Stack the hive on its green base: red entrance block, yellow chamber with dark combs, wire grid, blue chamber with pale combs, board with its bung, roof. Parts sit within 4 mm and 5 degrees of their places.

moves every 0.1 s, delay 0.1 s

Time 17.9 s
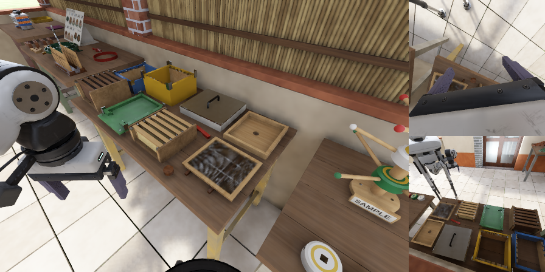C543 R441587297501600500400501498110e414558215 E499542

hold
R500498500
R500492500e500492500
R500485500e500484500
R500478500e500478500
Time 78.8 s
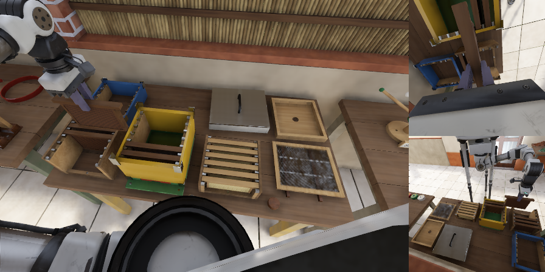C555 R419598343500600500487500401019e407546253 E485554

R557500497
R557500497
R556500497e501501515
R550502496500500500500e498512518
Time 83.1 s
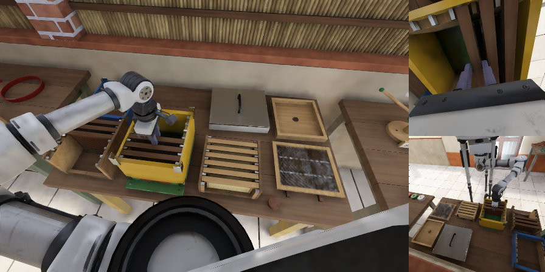C555 R454633341500600501487500401024e405560264 E485554

R482461503
R467475506
R454492509
R446503510
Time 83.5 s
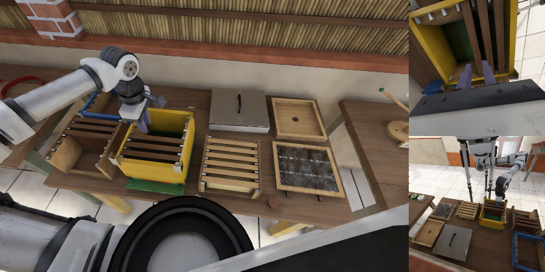C555 R444619342500600501487501401024e405556260 E485554

R443507510
R443507510
R443509511
R444512511
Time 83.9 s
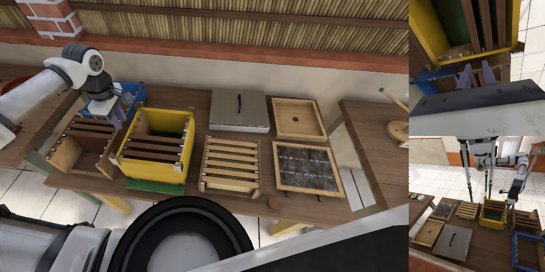C555 R421622347500600500487500401024e404560257 E485554

R445515511
R445516510
R446518510
R451521510
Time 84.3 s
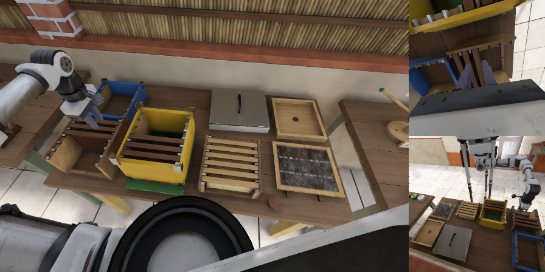C555 R398628351500600500487500401024e404566261 E485554

R458524509
R471523506
R486518504
R497510502
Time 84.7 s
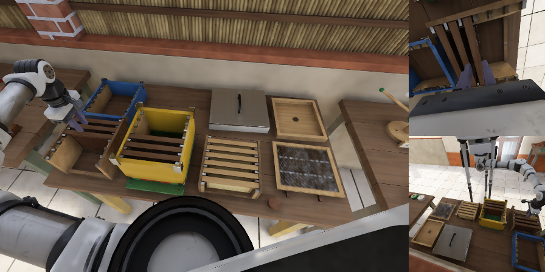C555 R383637354500600500487500401024e404571266 E485554

hold
R500501500500500500500
R500500500
hold
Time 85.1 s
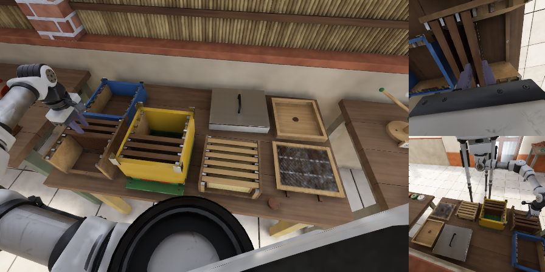C555 R382639354500600500487500401024e404572266 E485554

hold
hold
R500506500
R501513500
R501520501
